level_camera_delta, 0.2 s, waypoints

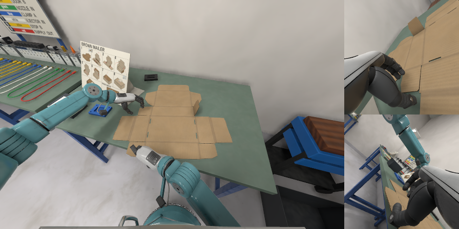R -127 470 186, -43 82 37, -69 -57 45, 22, tips 17 21 107, 17 73 107, 6 44 75. L -198 462 447, 22 97 13, -83 26 -49, 53, tips 15 -12 125, 21 -80 125, 4 -80 126. Base. Head 0 49. Camera 1302, 0 75 66, 100 0 0

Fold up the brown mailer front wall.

R500500500t499499499i500500500m500500500 L529480482496502507499t500499499i500500500 B500500500
